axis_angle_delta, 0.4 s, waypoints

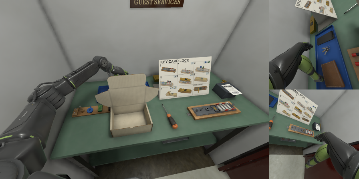R 363 -466 1199, 0 0 -100, 100 0 0, 96, tips 15 -12 123, 21 106 124, 4 106 125, -13 107 122, -28 104 102. L 660 279 992, 16 13 -98, -72 70 -3, 96, tips 15 20 119, 21 -114 120, 4 -114 121, -13 -115 117, -28 -112 97. Base. Head 14 42. Camera 104 20 1451, 72 19 -67, 25 -97 0

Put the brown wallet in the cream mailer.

right position: 0.0 0.1 0.0
left position: -1.9 5.8 -4.9; rotation: 0.24 -0.16 -0.96 10.3; thumb: 0.0 0.0 0.0; index: 0.0 0.0 0.0; middle: 0.0 0.0 0.0; ring: 0.0 0.0 0.0; little: 0.0 0.0 0.0
base: 0.0 0.0 0.0
